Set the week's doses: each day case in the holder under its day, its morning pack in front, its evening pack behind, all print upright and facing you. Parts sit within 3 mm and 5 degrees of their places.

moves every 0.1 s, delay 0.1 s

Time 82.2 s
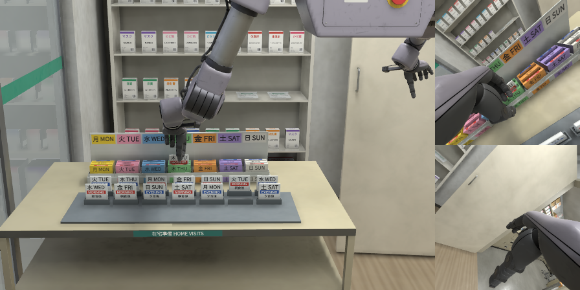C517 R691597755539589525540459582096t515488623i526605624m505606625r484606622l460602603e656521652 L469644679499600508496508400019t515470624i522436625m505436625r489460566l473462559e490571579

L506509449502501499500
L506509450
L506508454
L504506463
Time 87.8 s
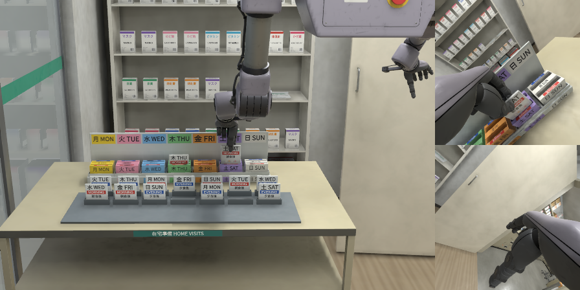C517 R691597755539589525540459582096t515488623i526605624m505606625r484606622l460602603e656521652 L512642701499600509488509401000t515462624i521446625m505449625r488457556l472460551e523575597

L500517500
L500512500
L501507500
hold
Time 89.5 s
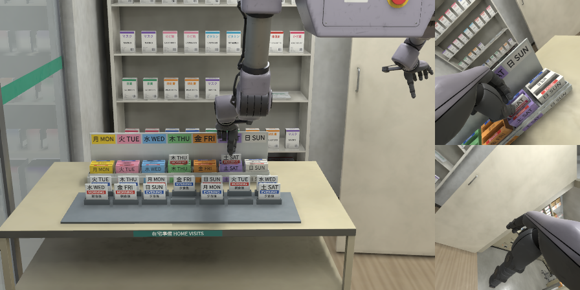C517 R691597755539589525540459582096t515488623i526605624m505606625r484606622l460602603e656521652 L513643701499600509488509401009t515467624i521442625m505443626r488458558l472461552e523575597

Lr500501506l500501505
Lr500500504l500501504
hold
hold
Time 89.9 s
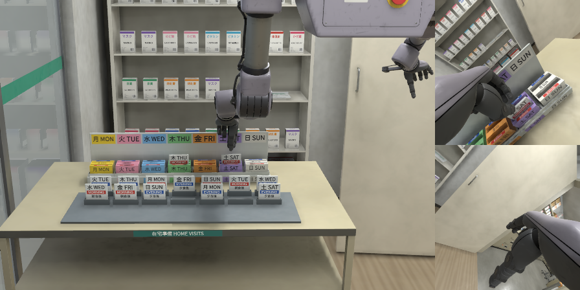C517 R691597755539589525540459582096t515488623i526605624m505606625r484606622l460602603e656521652 L513640701499600509488509401010t515466624i522440625m505441626r489460565l473463559e523576596

Lr500500501
hold
L500501495t500504500i500496500m500496500
L502503486500499500500m500495500
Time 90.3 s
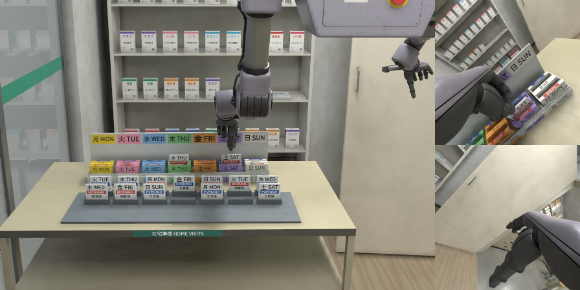C517 R691597755539589525540459582096t515488623i526605624m505606625r484606622l460602603e656521652 L513640701499600509488509401010t515466624i522440625m505441626r489460566l473463559e523576596

L504507474
L507510463501498499500
L507511455501497499500
L507512453501497499500
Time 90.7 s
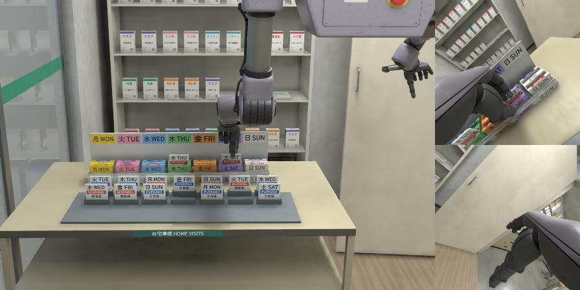C517 R691597755539589525540459582096t515488623i526605624m505606625r484606622l460602603e656521652 L515643689499599510490510401018t515470624i522436625m505436626r489460566l473463559e524578586

L507511456501497499500
L507510457500497499500
L506509464500498499500
L504507474
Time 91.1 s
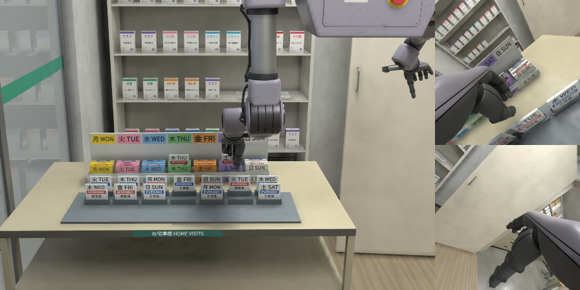C517 R691597755539589525540459582096t515488623i526605624m505606625r484606622l460602603e656521652 L517648670500599511495511401018t515470624i522436625m505436626r489460566l473463559e528579567

L502504485
hold
hold
hold
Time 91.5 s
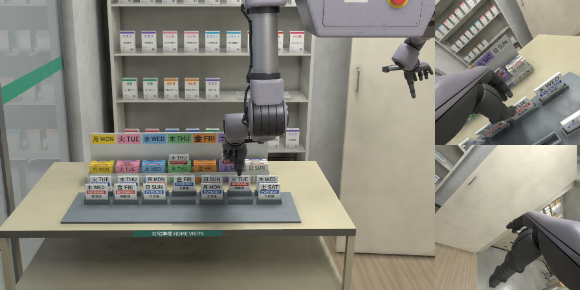C517 R691597755539589525540459582096t515488623i526605624m505606625r484606622l460602603e656521652 L518649664500599511495511401018t515470624i522436625m505436626r489460566l473463559e529578560

L500500500
L500501499t500499500i500502500m500502500
L501508499t500496500i500505500m500506499
L501515499m500506500
L501517500t500496500i500505500m500505500
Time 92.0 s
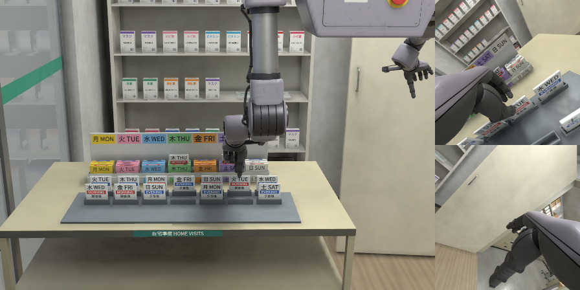C517 R691597755539589525540459582096t515488623i526605624m505606625r484606622l460602603e656521652 L519652664500599511495511401013t515468624i522439625m505440625r489460566l473463559e529578560

L500514500t500497500i500505500m500505500
L500509500t500497500i500505500m500505500
Lt500497500i499506500m500505500
L500501500t500496500m500505500
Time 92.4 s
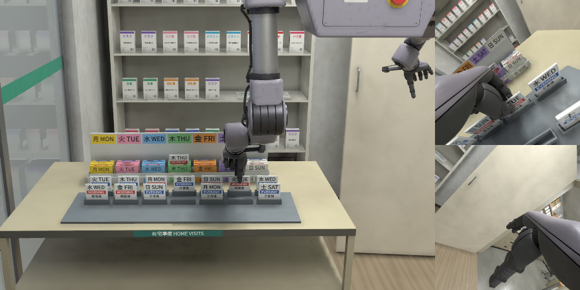C517 R691597755539589525540459582096t515488623i526605624m505606625r484606622l460602603e656521652 L519656664500599511495511401003t515464624i521445626m505446626r489460566l473463559e529578562

L500499500t501498499i500502499m500501499
L500491500t501492497i500503498m500503498r500500498l500499499
L498482501t502486495i500506497m500505496r500500497l500500497
L489477510500502500500
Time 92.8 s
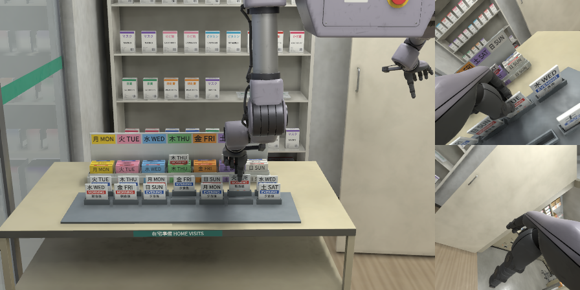C517 R691597755539589525540459582096t515488623i526605624m505606625r484606622l460602603e656521652 L519654664500599511495511401001t515463624i521446625m505447625r489460565l473462558e529578562

L479476520500504500500t501487496i499507497m500506497r500500497l500500498
L469475530500508500500r500500497l500500498
L465478533499511500500l500500498
L465479534499511500500r500500497l500500498
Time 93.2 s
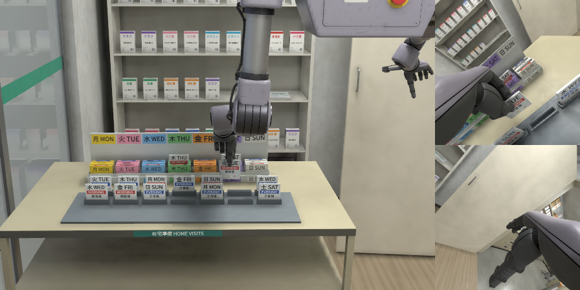C517 R691597755539589525540459582096t515488623i526605624m505606625r484606622l460602603e656521652 L509644673501599511487511401000t515462624i521446625m505447625r489459561l473463555e520578566

L468480532500510500500
L473484525500508500500r500499497l500499498
L481490517500505500500
L491496508
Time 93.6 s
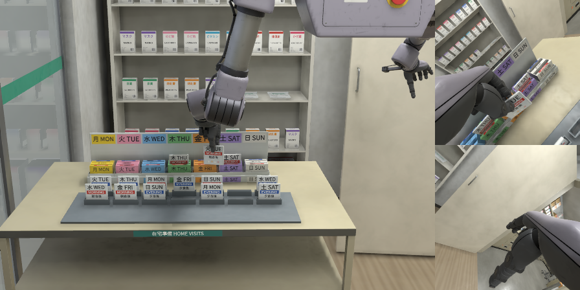C517 R691597755539589525540459582096t515488623i526605624m505606625r484606622l460602603e656521652 L497637685502599510474510404000t515462624i521446625m505447625r488459558l473462553e504576579

Lr500499499l500499499
L500500500
hold
Lr500499499l500499499
hold
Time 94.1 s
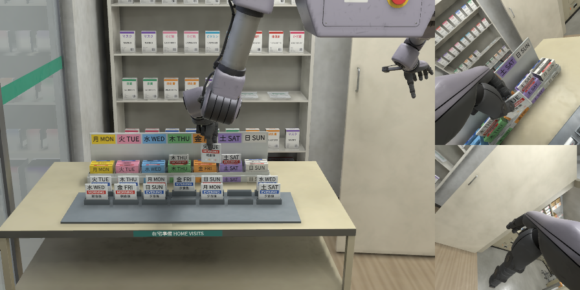C517 R691597755539589525540459582096t515488623i526605624m505606625r484606622l460602603e656521652 L495636687503599510473510404000t515462624i521446625m505447625r488457556l472461552e502575582

B503502502
B509509508
B519518517
B528528526
B535536533
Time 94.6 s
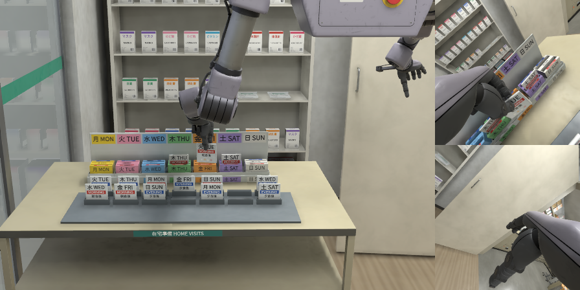C517 R683597761538589526538459583096t515488623i526605624m505606625r484606622l460602603e650521658 L488636688502599510475510404000t515462624i521446625m505447625r488457556l472460551e497575584

B539542538
B542545540
B543545541
B541543539
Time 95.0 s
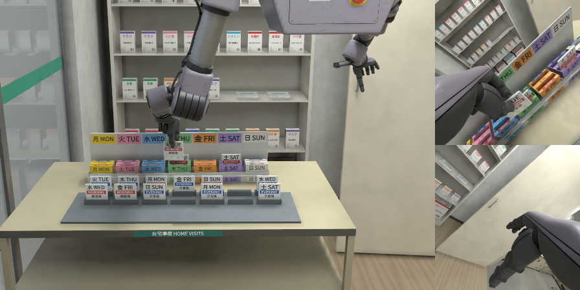C517 R643597787535589530529459587096t515488623i526605624m505606625r484606622l460602603e621521681 L458636694501599510486510402000t515462624i521446625m505447625r488457556l472460551e478575590

B535538535
B530532529
B522523521
B513513512
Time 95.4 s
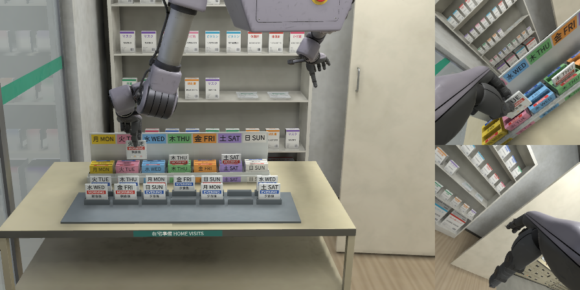C517 R601597808532589534519459589096t515488623i526605624m505606625r484606622l460602603e591521700 L426635695500599510496510401000t515462624i521446625m505447625r488457556l472460551e458575595

hold
hold
hold
hold
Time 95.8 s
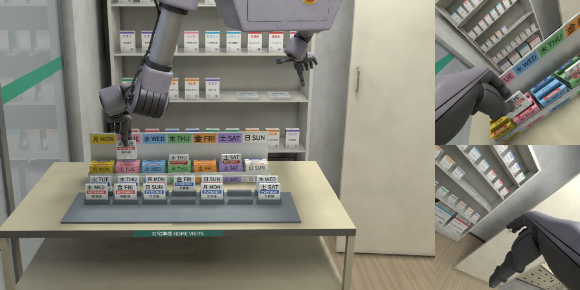C517 R592597812531589534517459590096t515488623i526605624m505606625r484606622l460602603e585521703 L421636695500599510498510401000t515462624i521446625m505447625r488457556l472460551e455575596

hold
hold
L499508507498501500500
L498516512497501501500
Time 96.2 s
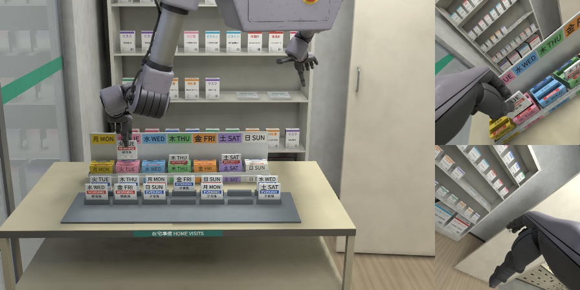C517 R593597812531589535517459590096t515488623i526605624m505606625r484606622l460602603e585521703 L421636695500599510498510401000t515462624i521446625m505447625r488457556l472460551e455575596

L499516510498501501500
L500514503
L500515500
L500518500
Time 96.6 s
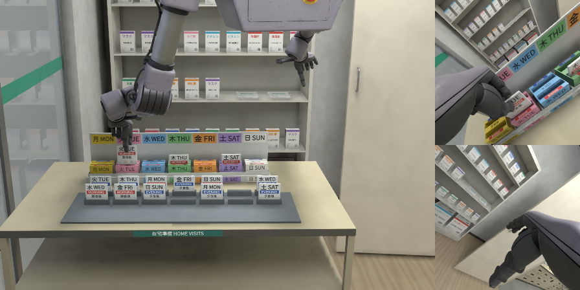C517 R593597812531589535517459590096t515488623i526605624m505606625r484606622l460602603e585521703 L420642699499600507497507400000t515462624i521446625m505447625r488457556l472460551e456575603

L500517500
L500513500
L500507500
hold
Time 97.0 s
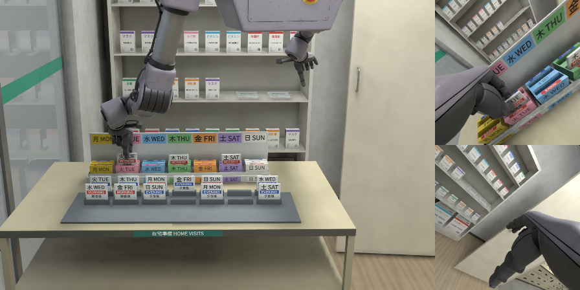C517 R593597812531589535517459590096t515488623i526605624m505606625r484606622l460602603e585521703 L420648699499600507497507400000t515462624i521446625m505447625r488457556l472460551e456575606

hold
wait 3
L501500499
hold
hold
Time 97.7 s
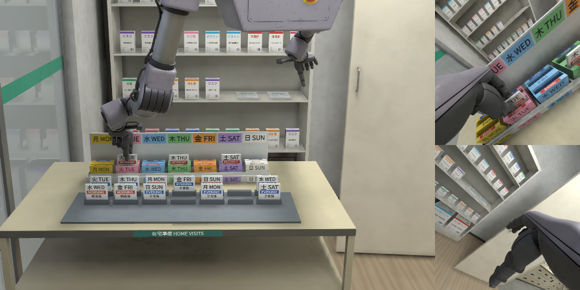C517 R593597812531589535517459590096t515488623i526605624m505606625r484606622l460602603e585521703 L421650699499600507497507400000t515462624i521446625m505447625r488457556l472460551e456575606

hold
Lt501491497i500506498m500504498
L500501500t500497499i500502499m500501499
Lt500501500i500499500m500499500
hold
Lt500501500i500499500m500499500
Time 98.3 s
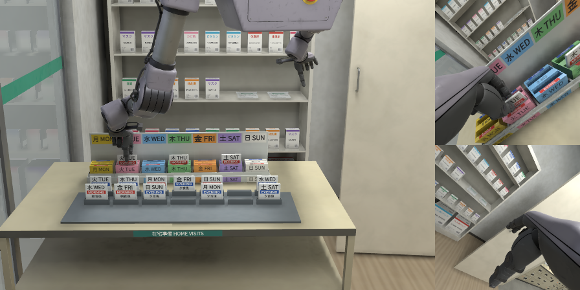C517 R593597812531589535517459590096t515488623i526605624m505606625r484606622l460602603e585521703 L421650698499600507497507400002t515463624i521446625m505446625r488457556l472460551e456575606

L500499500t500501500i500499500
L500494500t500502500i500497500m500497500
L500488500t500502500i500498500m500498500
L500480500i500497500m500496500r500501503l500501502
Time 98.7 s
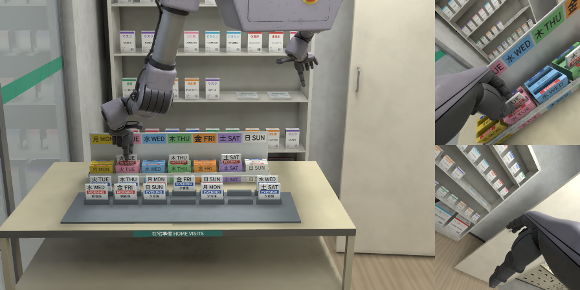C517 R593597812531589535517459590096t515488623i526605624m505606625r484606622l460602603e585521703 L421648698499600507497507400006t515465624i521443625m505444625r488457556l472460551e456575605

L500476500r500502506l500502505
L500483500i500498500r500503507l501502506
Lr500502506l500501505
Lr500501504l500500504
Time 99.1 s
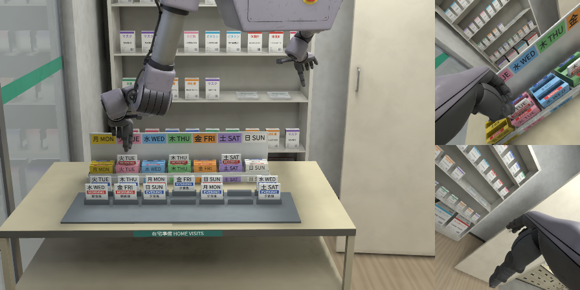C517 R593597812531589535517459590096t515488623i526605624m505606625r484606622l460602603e585521703 L421640698499600507497507400010t515466624i522441625m505441625r489460562l473462556e456575602

Lr500500503l500500502
hold
Lt500501500i500499500m500498500
L497501492t500504500i500496500m500495500
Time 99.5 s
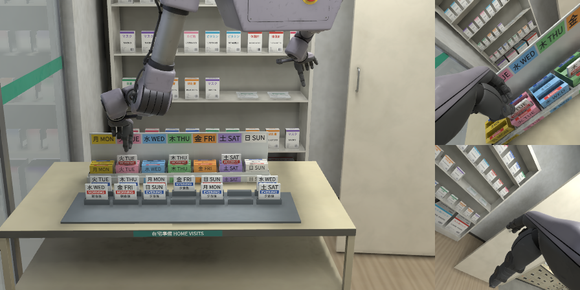C517 R593597812531589535517459590096t515488623i526605624m505606625r484606622l460602603e585521703 L421641698499600507497507400010t515466624i522440625m505441625r489460566l473462559e456575602

L494503481
L489506467
L486507456501501499500
L484508450
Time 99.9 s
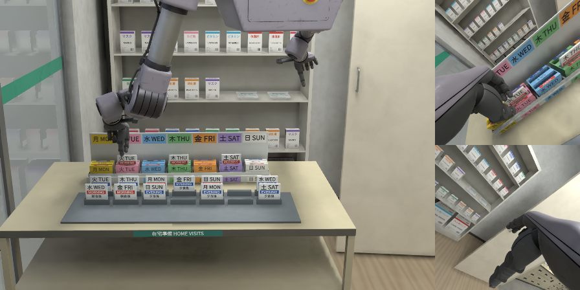C517 R593597812531589535517459590096t515488623i526605624m505606625r484606622l460602603e585521703 L418642691499600507497507400018t515470624i522437625m505436625r489460566l473462559e453575595

L484508450
L484508450501500500500
L484508450502500499500
L484508450
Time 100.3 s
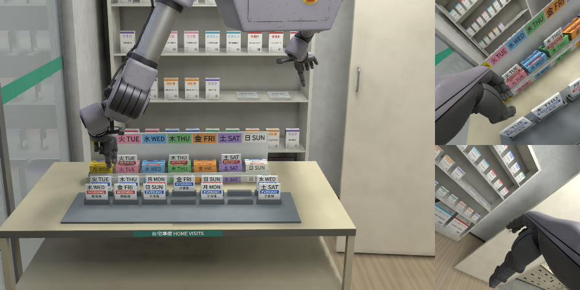C517 R593597812531589535517459590096t515488623i526605624m505606625r484606622l460602603e585521703 L410645667500600509496509401018t515470624i522436625m505436625r489460566l473462559e444569575

L485508453501501500500
L488507461
L490506471
L494503485
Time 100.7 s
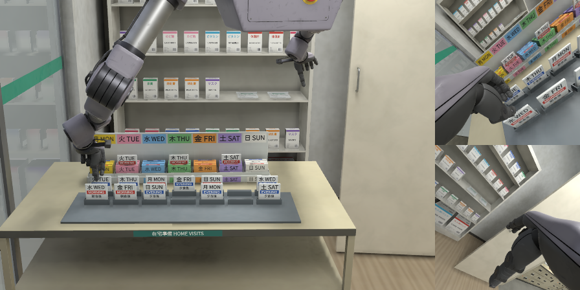C517 R593597812531589534517459590096t515488623i526605624m505606625r484606622l460602603e585521703 L404649648500599511495511401018t515470624i522436625m505436625r489460566l473462559e436560561

L498501494
hold
hold
L501508501500500499500i500501500
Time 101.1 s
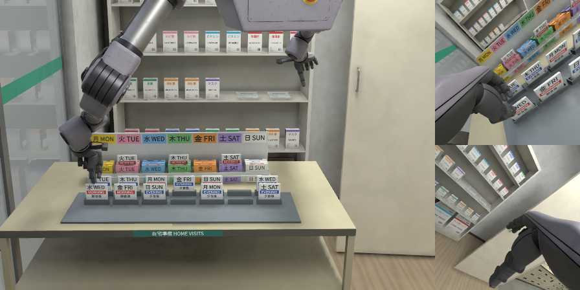C517 R593597812531589535517459590096t515488623i526605624m505606625r484606622l460602603e585521703 L403649646500599511495511401018t515470624i522436625m505436625r489460566l473462559e434558559

L501516501t500497500i500504500m500504500
L501518501t500496500i500505500m500505500
L500514500i500505500m500505500
L500509500t500497500i500505500m500505500
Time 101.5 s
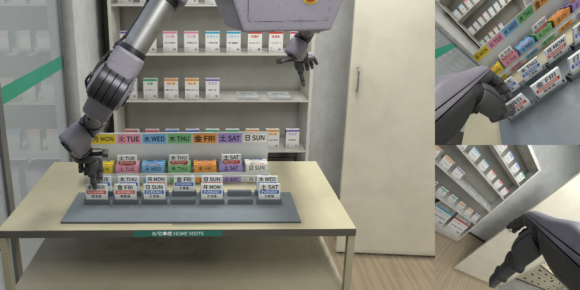C517 R593597812531589535517459590096t515488623i526605624m505606625r484606622l460602603e585521703 L404655646501599511495511401011t515467624i522440625m505440625r489460566l473462559e436561562

Lt500497500i500505500m500505500
Lt500497501i499505500m500505500
Lt500497501i499505500m500505500
Lt500496500m500505500
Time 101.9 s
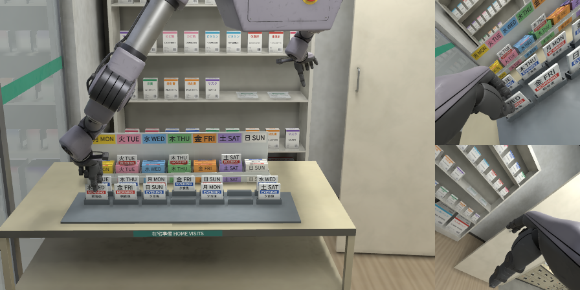C517 R593597812531589535517459590096t515488623i526605624m505606625r484606622l460602603e585521703 L404657646501599511495511401003t515464625i521446626m505446625r489460566l473462559e437562564

L500499499t501495498i500503499m500502499
L500491499t501489496i500505497m500503497r500500497l500500498
L501481501t502485494i499507496m500505496
L507470510r500500497l500500497
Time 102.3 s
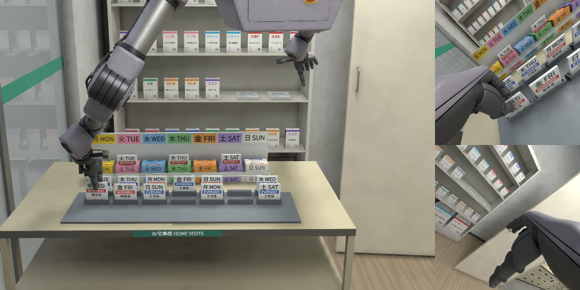C517 R593597812531589535517459590096t515488623i526605624m505606625r484606622l460602603e585521703 L404654646501599511495511401001t515463624i521447625m505447625r489460564l473462558e436561563

L516465519t502486495i499508497m500506497r500500497
L523467529l500500498
L527474534r500500497l500500498
L531481540500499500500
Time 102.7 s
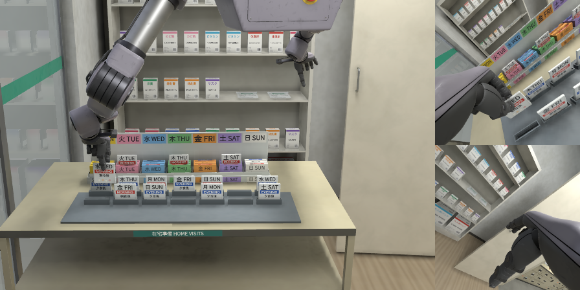C517 R593597812531589534517459590096t515488623i526605624m505606625r484606622l460602603e585521703 L411640655501599510495510401000t515462624i521447625m505447625r489460561l473462555e437559559

L531488541r500499497l500499498
L532494543500499500500
L531499544
L531503544r500499498l500499498
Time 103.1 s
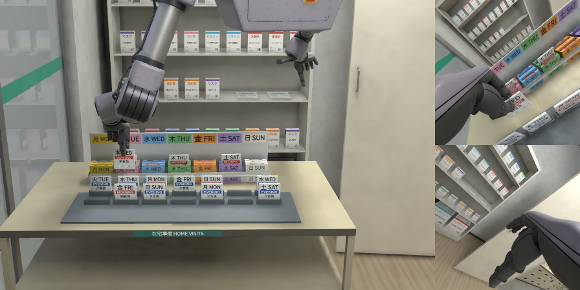C517 R593597812531589535517459590096t515488623i526605624m505606625r484606622l460602603e585521703 L423636670501599510497510401000t515462624i521447625m505447625r488459558l473461553e450570569

L530504544500499500500
L530504542
L528504540
L522503532
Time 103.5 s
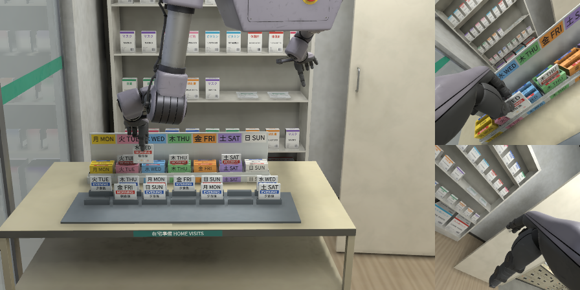C517 R593597812531589535517459590096t515488623i526605624m505606625r484606622l460602603e585521703 L438637691501599510498510401000t515462624i521447625m505447625r488458556l472461551e467578588

L515502522
L507501510
hold
hold
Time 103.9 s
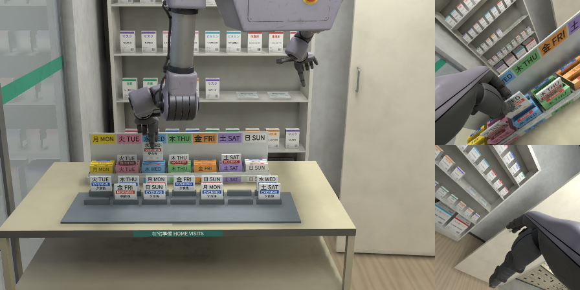C517 R593597812531589535517459590096t515488623i526605624m505606625r484606622l460602603e585521703 L444638699501599510498510401000t515462624i521447625m505447625r488458556l472461551e474579598

hold
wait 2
L500503500500499499500
L501507499499498499500
L500509499
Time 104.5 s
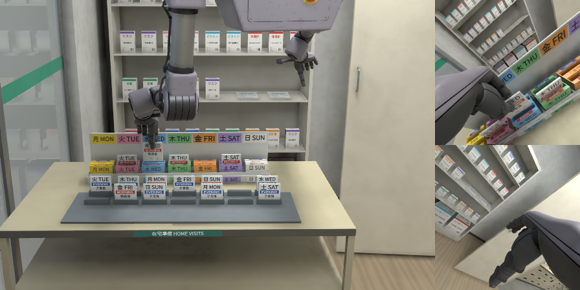C517 R593597812531589535517459590096t515488623i526605624m505606625r484606622l460602603e585521703 L443639699501599510499510401000t515462624i521447625m505447625r488458556l472461551e474578598

L500511500
L500515501499500500500
L501519500
L500517500
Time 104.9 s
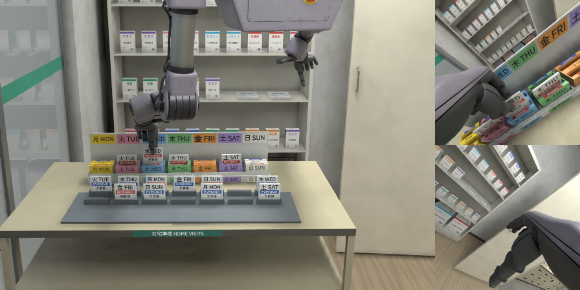C517 R593597812531589535517459590096t515488623i526605624m505606625r484606622l460602603e585521703 L444645699502600508500508400000t515462624i521447625m505447625r488458556l472461551e474578600

L500514499
L500507500
hold
hold
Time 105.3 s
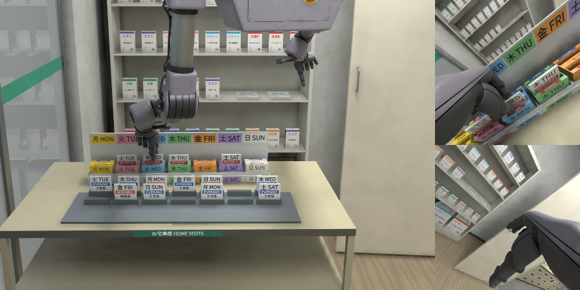C517 R593597812531589535517459590096t515488623i526605624m505606625r484606622l460602603e585521703 L444649699502600508500508400000t515462624i521447625m505447625r488458556l472461551e474578602

Lt501490497i499507498m500504499r500499500l500499500
L500501500t500496499i500502499m500501499
Lt500501500i500499500m500500499r500501500l500501500
Lm500499500r500501500l500501500
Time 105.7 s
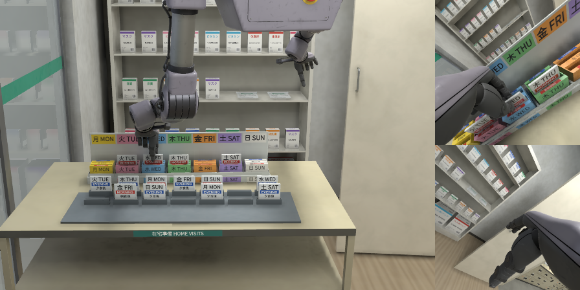C517 R593597812531589535517459590096t515488623i526605624m505606625r484606622l460602603e585521703 L444650699502600508500508400001t514463624i521446625m505447625r488457556l472460551e474578602

Li500499500m500499500
L500499500t500501500i500499500m500499500
L500494500t500503500i500497500m500497500
L500488500
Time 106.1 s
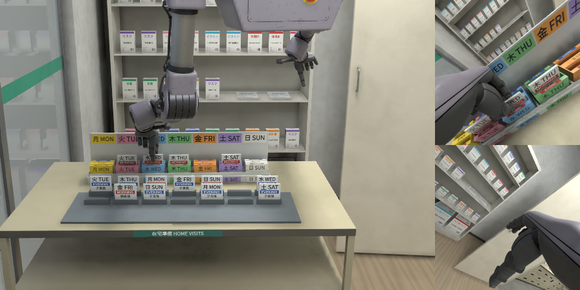C517 R593597812531589535517459590096t515488623i526605624m505606625r484606622l460602603e585521703 L444649699502600508500508400004t514465624i521445626m505445625r488458556l472461551e474578602

L500480500t500501500i500496500m500497500r500501502l500500502
L500476500m500497500r500501505l500501505
L500484500r500500507
L500494500r500501506l500501505
